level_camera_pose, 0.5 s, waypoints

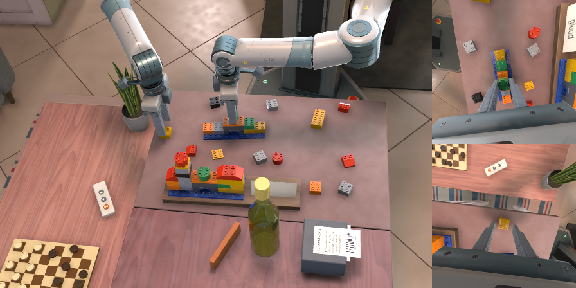R -285 1273 1047, 0 100 0, 18 -1 98, 50. L -69 1243 1044, 0 100 0, -4 0 -100, 31. Base. Camera 1323, -8 80 60, 100 10 0
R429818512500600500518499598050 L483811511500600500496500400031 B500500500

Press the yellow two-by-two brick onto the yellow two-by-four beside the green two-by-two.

R429818512500600500518500598050 L483811511499600500495500400021
